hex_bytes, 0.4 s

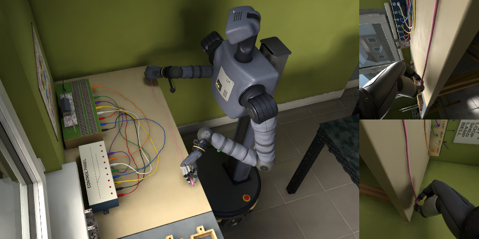R -113 1389 1547, -28 57 77, -95 -5 -31, 0, tips 14 35 124, 16 57 126, 6 44 67, -10 40 60, -21 39 54. L 124 1394 831, 22 57 -79, 95 5 31, 0, tips 13 -36 125, 16 -56 126, 7 -44 68, -10 -40 61, -21 -40 55. Base. Camera 1413, 4 76 65, 100 -5 0

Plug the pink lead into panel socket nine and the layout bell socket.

662A915927E18E2693FF07F97F48057F281B80B80180E7EA7F58157E87F98167E37256CE5A997781D947FFF80587482A7EF7888397FA7F27DA8017F37ED7FF7F97F0800800800
